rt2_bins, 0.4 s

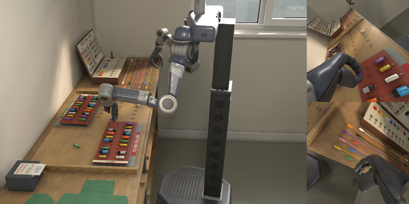R 344 -378 135, -43 0 -90, 90 0 -43, 20, tips 15 30 124, 24 64 125, 6 64 125, -10 40 66, -21 39 59. L 418 353 93, 1 -1 -100, -23 97 -1, 9, tips 15 -35 124, 23 -59 126, 7 -58 125, -10 -41 59, -21 -40 54. Base. Camera -183 1812 965, 23 -87 -44, -97 -25 -1

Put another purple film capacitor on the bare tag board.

0 128 128 128 128 128 128 202 128 128 128 128 128 128 128 128 128 128 128 128 128 128 128 129 133 112 127 129 120 255 127 127 128 128 128 128 128 128 128 128 127 127 128 128 128 128 128 128
